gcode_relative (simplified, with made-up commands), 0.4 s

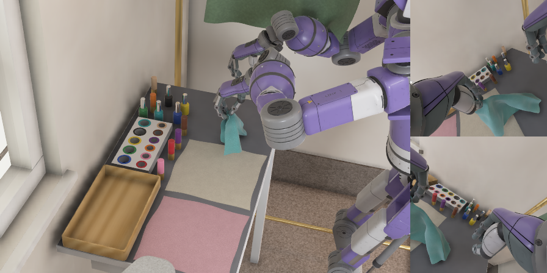R 484 -125 172, 2 6 -100, 100 1 2, 12, tips 13 31 124, 23 57 127, 4 60 126, -13 59 122. L 473 59 174, 0 0 -100, -100 -1 0, 0, tips 15 -49 122, 21 -62 125, 4 -66 125, -12 -61 122. Base. Camera 205 1520 1281, 18 -76 -63, -96 -26 4

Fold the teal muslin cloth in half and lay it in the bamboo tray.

T1 G91 G1 X-3.3 Y-1.6 Z-15.1 A9.0 B-3.8 C-1.2 S41.0
T1 M100 (thumb) 0.1 -3.6 -0.2
T1 M100 (index) -2.3 4.4 -1.6
T1 M100 (middle) 0.0 3.6 -0.3
T1 M100 (ring) 0.0 3.2 -1.1
T2 G91 G1 X0.0 Y0.0 Z0.0 A0.0 B0.0 C0.0 S0.0
